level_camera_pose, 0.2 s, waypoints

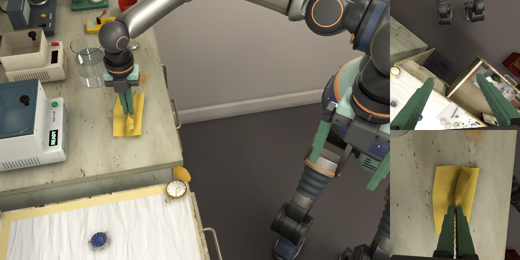R -182 722 691, 0 100 -1, 100 0 3, 3. L 225 483 334, 0 100 0, 84 0 -55, 80. Camera 751, -1 76 65, 100 1 0
R455681423500600499600500503003 L556621334500600500584500445080

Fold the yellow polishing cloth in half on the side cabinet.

R452682422501600499600499504005
